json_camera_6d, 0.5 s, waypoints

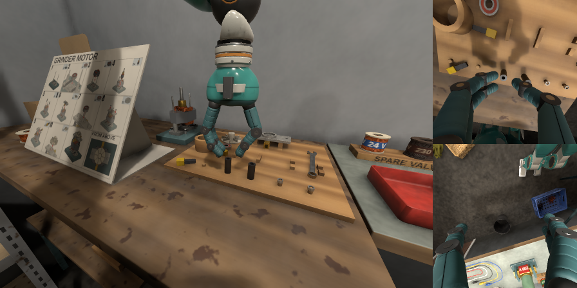R 393 77 -187, 0 92 39, -72 -27 64, 126, tips 0 -75 146, 12 74 147, -12 74 147. L 27 9 309, 0 92 39, 96 10 -24, 22, tips 0 20 146, 12 -19 147, -12 -19 147. Base. Head 44 23. Camera 194, 0 -92 -38
{"right": {"position": [0.393, 0.077, -0.187], "rotation": [-0.699, 0.278, -0.659, -0.715, -0.270, 0.645], "gripper": 0.126, "thumb": [0.000, -0.075, 0.146], "index": [0.012, 0.074, 0.147], "middle": [-0.012, 0.074, 0.147]}, "left": {"position": [0.027, 0.009, 0.309], "rotation": [0.266, -0.375, 0.888, 0.964, 0.104, -0.245], "gripper": 0.022, "thumb": [0.000, 0.020, 0.146], "index": [0.012, -0.019, 0.147], "middle": [-0.012, -0.019, 0.147]}, "base": [0.000, 0.000, 0.000], "head": [0.775, 0.395]}

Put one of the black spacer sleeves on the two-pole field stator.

{"right": {"position": [0.393, 0.077, -0.187], "rotation": [-0.699, 0.278, -0.659, -0.715, -0.270, 0.645], "gripper": 0.126, "thumb": [0.000, -0.075, 0.146], "index": [0.012, 0.074, 0.147], "middle": [-0.012, 0.074, 0.147]}, "left": {"position": [0.027, 0.030, 0.317], "rotation": [0.266, -0.376, 0.888, 0.964, 0.103, -0.245], "gripper": 0.023, "thumb": [0.000, 0.020, 0.146], "index": [0.012, -0.019, 0.147], "middle": [-0.012, -0.019, 0.147]}, "base": [0.000, 0.000, 0.000], "head": [0.775, 0.394]}
